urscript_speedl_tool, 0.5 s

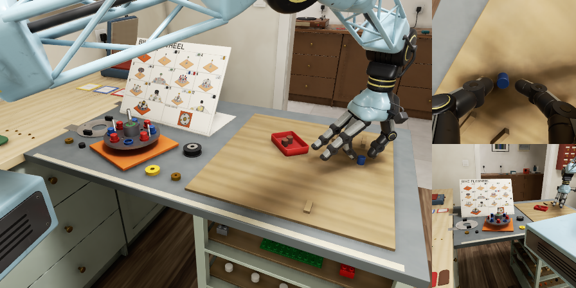R 389 425 728, -2 100 0, -99 -2 -14, 31, tips 0 -28 176, 30 124 157, 0 26 178, -30 122 159. Camera 474, -1 48 88, 100 2 0

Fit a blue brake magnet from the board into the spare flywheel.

speedl(in_tool([-0.001, 0.000, 0.022, 0.00, 0.00, 0.00]), a=5)
rq_move(203)
set_thumb([0.000, 0.000, 0.000])
set_index([0.000, 0.000, 0.000])
set_middle([0.000, 0.000, 0.000])
set_ring([0.000, 0.000, 0.000])
